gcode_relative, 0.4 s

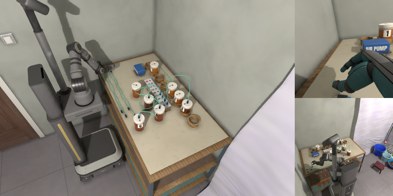R 389 387 83, 17 80 -57, 98 -17 6, 14, tips 13 21 105, 13 59 105, 5 37 63. Base. Camera 72 -1076 1187, 30 62 -73, 90 -43 0

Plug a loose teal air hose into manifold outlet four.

G91 G1 X-2.4 Y-1.4 Z-22.6 A-0.1 B0.0 C-1.0 S14.4
